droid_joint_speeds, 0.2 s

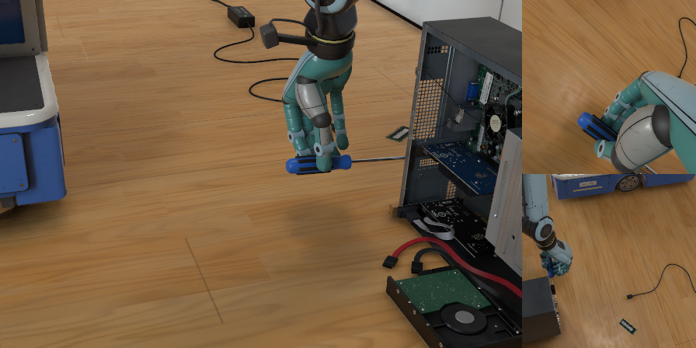R joints -72 93 3 67 35 23 -146, 438 618 102, 41 9 -91, -91 -4 -42, 17, tips 18 39 147, 25 73 148, 5 74 148, -15 69 145, -33 73 130. Camera 1283 236 573, -83 29 -47, 32 95 3

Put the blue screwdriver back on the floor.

[-0.15, -0.01, 0.02, 0.15, -0.62, -0.51, 0.69, 0.99, 0.000, 0.000, 0.000, 0.000, 0.000, 0.000, 0.000, 0.000, 0.000, 0.000, 0.000, 0.000, 0.000, 0.000, 0.000]
